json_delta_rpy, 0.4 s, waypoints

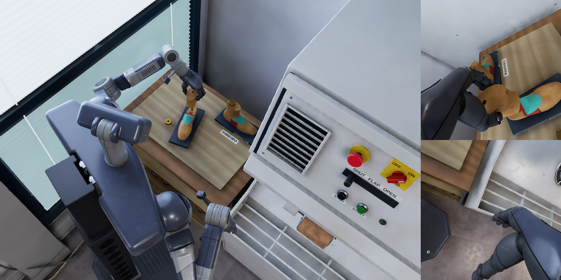R 223 -270 238, -42 0 -91, 91 0 -42, 96, tips 15 -12 123, 21 106 124, 4 106 125, -13 107 122, -28 104 102. L 522 299 213, 0 2 -100, -55 83 2, 40, tips 15 -19 124, 24 -74 125, 7 -74 125, -10 -43 56, -22 -42 51. Base. Camera -112 -570 1666, 33 38 -86, 81 -59 6

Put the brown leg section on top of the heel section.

{"right": {"position": {"x": 0.0, "y": -0.1, "z": -0.1}}, "left": {"position": {"x": 0.9, "y": 1.9, "z": -41.0}, "rotation": {"roll": -1.1, "pitch": 0.3, "yaw": 0.0}, "grip": 0.26, "thumb": {"thumb_x": 2.0, "thumb_y": -22.0, "thumb_z": -5.0}, "index": {"index_x": -1.3, "index_y": 11.7, "index_z": -2.4}, "middle": {"middle_x": -0.3, "middle_y": 9.2, "middle_z": -2.3}, "ring": {"ring_x": -0.2, "ring_y": 0.2, "ring_z": -0.1}, "little": {"little_x": 0.4, "little_y": 0.0, "little_z": -0.1}}}
